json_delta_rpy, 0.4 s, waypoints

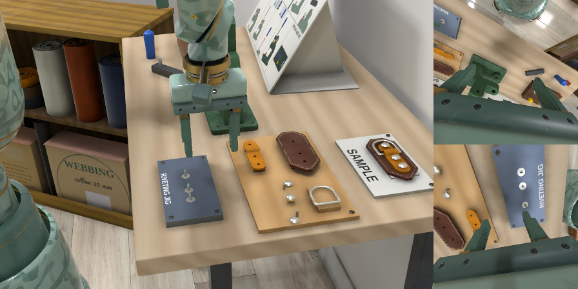R 403 -306 50, 0 0 -100, -97 26 0, 62. L 408 -51 233, 0 0 -100, 0 100 0, 110. Camera 124 -981 499, 34 78 -52, 91 -42 -4

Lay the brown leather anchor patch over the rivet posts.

{"right": {"position": {"x": 143.4, "y": -23.6, "z": -6.9}, "rotation": {"roll": -0.4, "pitch": 0.0, "yaw": 0.0}}, "left": {"position": {"x": 0.8, "y": -0.2, "z": 0.0}}}
